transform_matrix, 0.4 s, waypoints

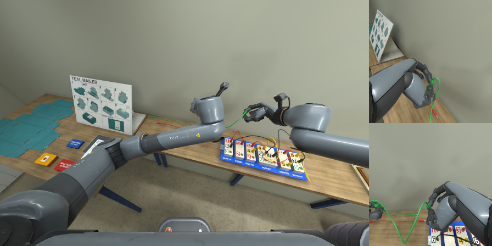R 518 -265 237, 25 67 -70, 86 -48 -15, 0, tips 15 35 108, 25 55 110, 6 45 62, -14 43 56. L 571 -109 237, 47 -54 -70, -63 -76 16, 0, tips 17 -36 108, 25 -57 109, 6 -45 63, -14 -43 56. Base. Head 0 48. Camera 129 -1 622, 67 0 -74, 0 -100 0
right matrix: 0.436 0.864 0.254 0.518 0.565 -0.482 0.670 -0.265 0.701 -0.149 -0.697 0.237; gripper: 0.000; thumb: 0.015 0.035 0.108; index: 0.025 0.055 0.110; middle: 0.006 0.045 0.062; ring: -0.014 0.043 0.056
left matrix: 0.620 -0.632 0.466 0.571 -0.368 -0.758 -0.538 -0.109 0.693 0.162 -0.702 0.237; gripper: 0.000; thumb: 0.017 -0.036 0.108; index: 0.025 -0.057 0.109; middle: 0.006 -0.045 0.063; ring: -0.014 -0.043 0.056
base: 0.000 0.000 0.000
head: -0.001 0.836

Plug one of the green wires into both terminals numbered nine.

right matrix: 0.437 0.864 0.248 0.518 0.565 -0.479 0.672 -0.264 0.700 -0.154 -0.698 0.237; thumb: 0.021 0.048 0.102; index: 0.024 0.041 0.100; ring: -0.014 0.044 0.055
left matrix: 0.619 -0.632 0.465 0.571 -0.367 -0.757 -0.540 -0.108 0.694 0.164 -0.701 0.237; thumb: 0.021 -0.050 0.100; index: 0.024 -0.045 0.103
